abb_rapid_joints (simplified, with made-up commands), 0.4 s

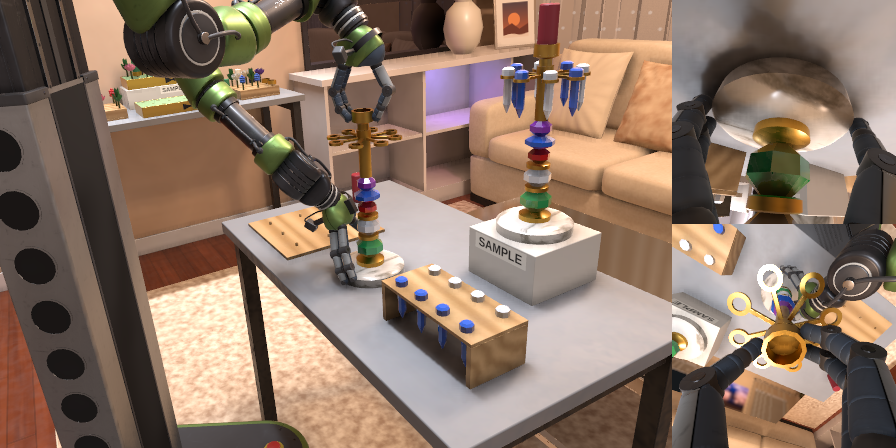R joints -56 15 91 -39 -96 -107, 407 145 326, -1 1 -100, -91 41 1, 35, tips 0 -28 145, 12 24 146, -12 24 146. L joints -23 -9 58 -66 -42 -34, 393 154 14, 39 -22 -89, 45 89 -2, 126, tips 0 76 144, 12 -76 145, -12 -76 145. Torso joints 827. Base. Camera 379 -888 538, -3 92 -39, 100 1 -7
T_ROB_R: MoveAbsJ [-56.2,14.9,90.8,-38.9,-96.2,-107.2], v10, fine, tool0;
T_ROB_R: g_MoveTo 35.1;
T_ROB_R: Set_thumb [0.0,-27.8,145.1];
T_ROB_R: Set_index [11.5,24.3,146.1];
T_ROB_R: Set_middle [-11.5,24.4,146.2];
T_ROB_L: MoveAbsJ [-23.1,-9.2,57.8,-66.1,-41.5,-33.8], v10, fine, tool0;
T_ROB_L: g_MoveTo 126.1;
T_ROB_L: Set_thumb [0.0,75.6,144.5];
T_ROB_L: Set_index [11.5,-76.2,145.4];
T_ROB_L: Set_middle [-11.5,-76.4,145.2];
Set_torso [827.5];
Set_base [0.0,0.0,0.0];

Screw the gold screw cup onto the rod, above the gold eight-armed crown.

T_ROB_R: MoveAbsJ [-55.7,12.3,94.5,-35.4,-87.5,-120.2], v40, fine, tool0;
T_ROB_R: g_MoveTo 41.2;
T_ROB_R: Set_thumb [0.0,-31.2,145.2];
T_ROB_R: Set_index [11.5,26.7,146.3];
T_ROB_R: Set_middle [-11.5,26.9,146.5];
T_ROB_L: MoveAbsJ [-23.2,-9.3,57.9,-66.0,-41.6,-33.9], v10, fine, tool0;
T_ROB_L: g_MoveTo 116.2;
T_ROB_L: Set_thumb [0.0,65.6,147.4];
T_ROB_L: Set_index [11.5,-72.1,147.2];
T_ROB_L: Set_middle [-11.5,-71.8,146.8];
